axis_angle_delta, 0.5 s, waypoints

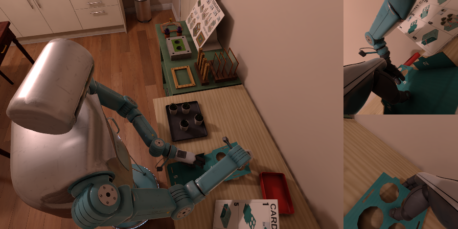R 618 -230 43, -13 20 -97, 97 -19 -17, 47, tips 15 16 125, 21 79 126, 4 77 125. L 435 -179 29, 47 -36 -81, -65 48 -59, 29, tips 15 -25 124, 21 -69 125, 4 -69 125. Base. Camera 220 -385 917, 21 50 -84, 91 -42 -2

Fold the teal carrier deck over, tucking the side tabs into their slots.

right position: -0.3 0.1 0.7; gripper: 3.8; thumb: 0.0 0.6 0.0; index: 0.0 -0.1 0.0; middle: 0.0 -0.5 0.0
left position: 0.0 0.2 -0.8; rotation: 0.88 0.44 0.18 0.5; gripper: 4.5; thumb: -0.1 1.7 0.1; index: 0.0 0.0 0.0; middle: 0.0 0.0 0.0
base: 0.0 0.0 0.0
